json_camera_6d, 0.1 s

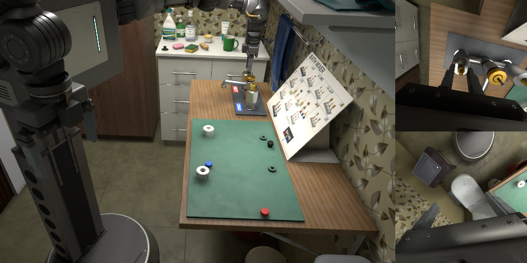R -241 39 538, -4 82 58, 44 -50 74, 110. L 250 -313 1410, -4 81 58, -2 58 -82, 29. Base. Camera 1561, 4 -82 -58
{"right": {"position": [-0.241, 0.039, 0.538], "rotation": [-0.895, -0.284, 0.344, 0.444, -0.504, 0.741], "gripper": 0.110}, "left": {"position": [0.250, -0.313, 1.410], "rotation": [0.999, 0.042, 0.007, -0.019, 0.578, -0.816], "gripper": 0.029}, "base": [0.000, 0.000, 0.000]}

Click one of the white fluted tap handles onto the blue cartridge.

{"right": {"position": [-0.241, 0.039, 0.537], "rotation": [-0.895, -0.284, 0.344, 0.444, -0.504, 0.740], "gripper": 0.110}, "left": {"position": [0.249, -0.329, 1.395], "rotation": [0.999, 0.043, 0.009, -0.018, 0.578, -0.816], "gripper": 0.029}, "base": [0.000, 0.000, 0.000]}
